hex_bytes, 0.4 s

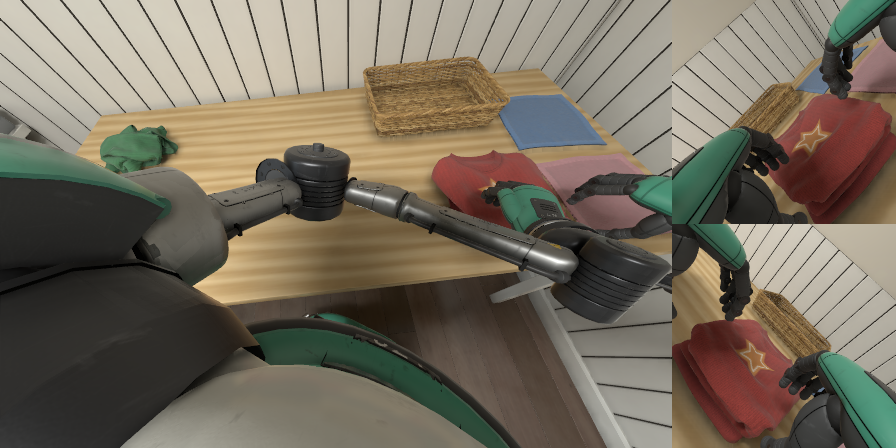R 455 377 222, -11 95 31, -41 -32 85, 56, tips 15 11 124, 21 82 125, 4 82 125, -13 83 121, -28 85 110. L 293 374 212, 5 95 31, -27 31 -91, 57, tips 15 -11 124, 21 -82 125, 4 -83 125, -13 -83 122, -28 -85 109. Base. Head 26 54. Camera 492, -4 87 50, 100 5 0

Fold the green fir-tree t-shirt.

6EC88476F91B8297CC64C7FF7F380080080080080080080080080080080080080069379276671582989066B8008008008017F38008008008008007F3800800800800800800800800800
